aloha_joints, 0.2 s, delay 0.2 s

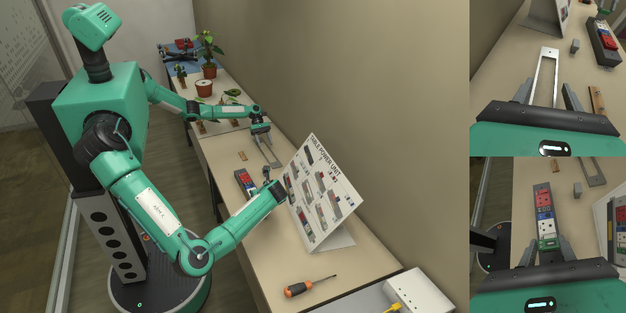R joints 38 38 -53 89 -87 69 -70, 558 -118 93, -12 70 -71, 99 17 0, 43. L joints 37 27 -20 48 90 -81 87, 695 289 49, 13 -82 -56, -99 -16 2, 60. Torso joints 734. Base. Camera 362 -911 942, 10 78 -62, 99 -16 -4
[0.649, 0.463, -0.349, 0.839, 1.572, -1.422, 1.510, 0.55, 0.663, 0.655, -0.924, 1.554, -1.519, 1.205, -1.221, 0.39, 0.734, 0.000, 0.000, 0.000]

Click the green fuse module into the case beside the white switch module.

[0.649, 0.463, -0.349, 0.839, 1.572, -1.422, 1.510, 0.55, 0.656, 0.646, -0.930, 1.535, -1.521, 1.202, -1.243, 0.30, 0.734, 0.000, 0.000, 0.000]
